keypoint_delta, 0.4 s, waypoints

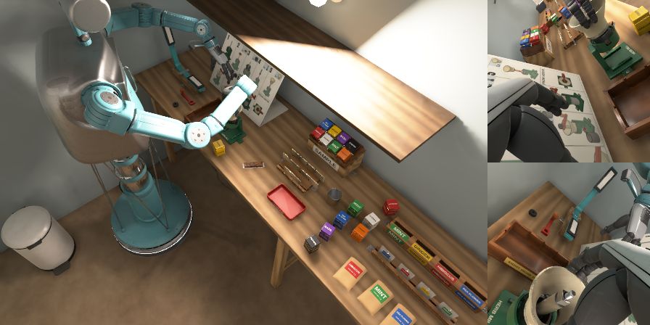R -62 1092 1097, 1 100 1, -47 0 88, 84, tips 15 -3 124, 24 97 125, 7 96 125. L -120 1116 1351, 0 100 0, -77 0 64, 96, tips 15 12 123, 21 -106 124, 4 -106 125. Base. Camera 2069, -1 81 59, 100 1 0

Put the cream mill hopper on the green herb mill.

R499502501492500511505501486t500520501i499488501m500491499 L500500500500500500500500500 B500500500
